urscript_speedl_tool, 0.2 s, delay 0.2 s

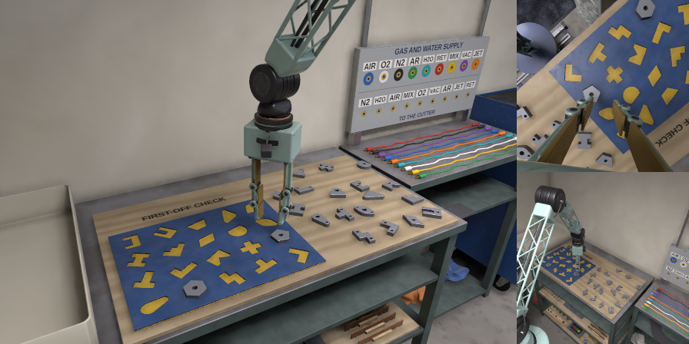R 33 545 850, -1 100 -1, -93 -1 36, 49. Base. Camera 1485, 0 45 89, 100 0 0

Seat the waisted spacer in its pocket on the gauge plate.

speedl(in_tool([-0.207, -0.072, 0.006, -0.01, 0.01, -0.15]), a=5)
rq_move(184)
set_base([0.000, 0.000, 0.00])
